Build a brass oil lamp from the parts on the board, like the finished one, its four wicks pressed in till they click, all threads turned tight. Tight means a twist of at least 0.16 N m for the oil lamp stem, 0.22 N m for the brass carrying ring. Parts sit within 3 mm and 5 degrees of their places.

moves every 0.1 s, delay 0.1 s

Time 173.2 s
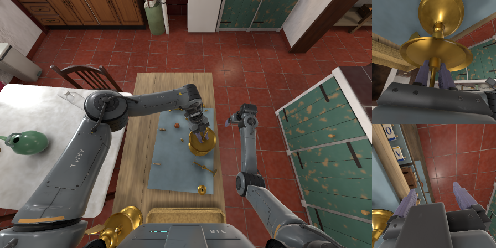C569 R584702327500600500600500500094e568645238 L525669291532577445587500550027e448579289 E500569

L500512501
L500503501
hold
hold
L500501500500500500515
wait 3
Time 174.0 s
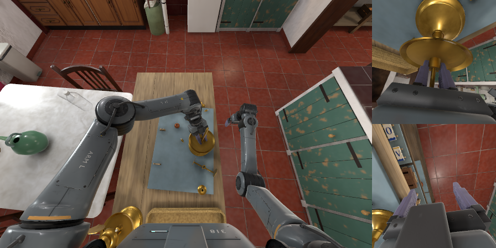C569 R584702327500600500600500500094e568645238 L525676291532577445586500550027e450583288 E500569

hold
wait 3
L500499500
hold
hold
hold
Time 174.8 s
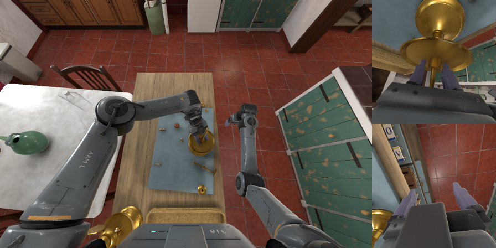C569 R584702327500600500600500500094e568645238 L525676291532577445586500550042e450583288 E500569

L496489507
L491478515500499500519
L483473524500496500500
L476477529500493500500
L469498530500487500500e467497500
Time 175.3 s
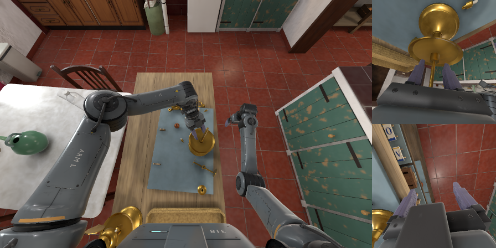C569 R584702327500600500600500500094e568645238 L520667299534577446584500554053e446578290 E500569

L465520528500481500500e459513497
L462531526499478500500
L462531527500477500500
L462531528500477500500
L462531528500478499500
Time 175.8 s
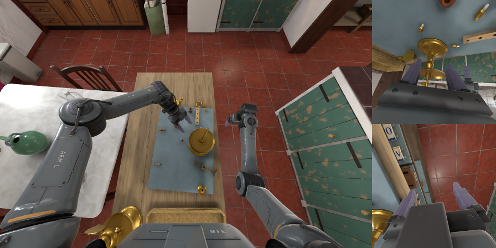C569 R584702327500600500600500500094e568645238 L501678314552577462559500581061e426585288 E500569

L463530527501479500500
L466526525501480500500
L475519519500485500500
L483513512500490500500
L493506507
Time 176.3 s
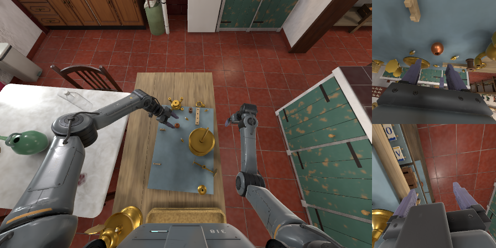C569 R584702327500600500600500500094e568645238 L483691327562577482528500596061e413595281 E500569

hold
L501500500500500500500
hold
hold
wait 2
L504510498
